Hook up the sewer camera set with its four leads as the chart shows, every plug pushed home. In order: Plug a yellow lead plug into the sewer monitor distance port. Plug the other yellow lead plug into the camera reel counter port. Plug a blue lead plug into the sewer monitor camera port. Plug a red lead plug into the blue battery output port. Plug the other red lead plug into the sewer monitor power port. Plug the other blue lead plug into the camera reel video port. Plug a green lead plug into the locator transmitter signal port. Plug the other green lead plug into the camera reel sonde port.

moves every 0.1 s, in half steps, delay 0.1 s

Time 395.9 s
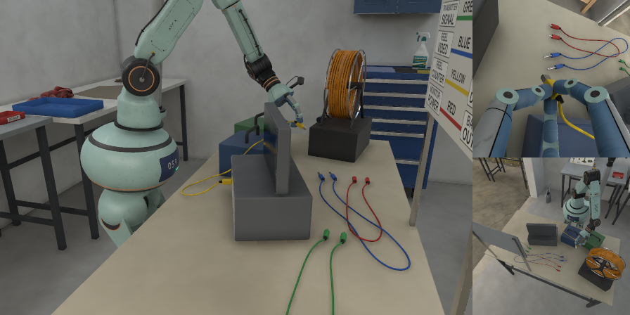C520 R553584568551569448435491425006t500493643i512504646m488505645e476470579

R535492606487522486500i483497491
R528496608485522485500
R524504608483522484500
R517522603481522483500
R514544595479522482500
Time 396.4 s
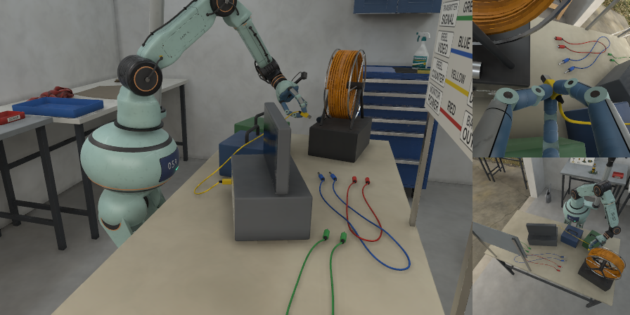C520 R562583597546554429419492442006t500493643i512505646m488505645e485488602

R511572576477518482500
R510592554477514482500
R507596525477512483500t500503499
R505588504478510484500
R503574493482508486500
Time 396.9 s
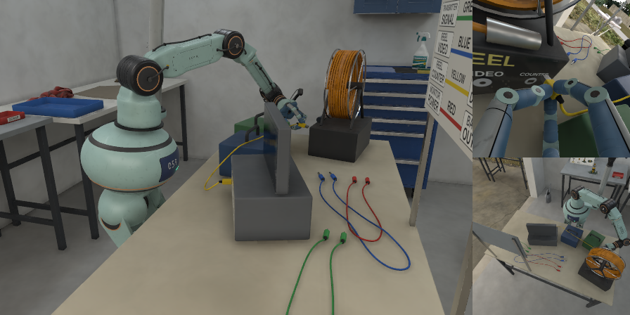C520 R564601615539531413409496458006t500493643i512505646m488506645e492527622

R500556489485506489500
R499532493i483498491
hold
hold
hold
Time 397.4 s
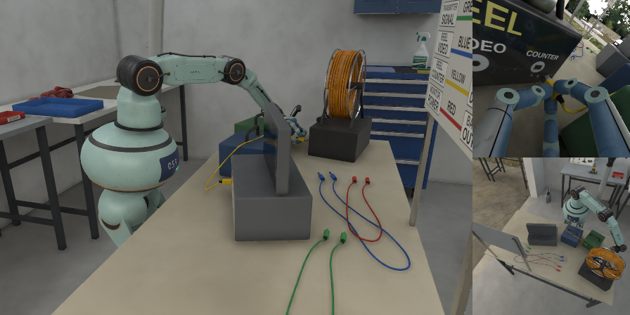C520 R564614613536518409407499463006t500493644i512505646m489506645e492547624

Rm515495492
hold
hold
Ri482498491
R501500498498500499500
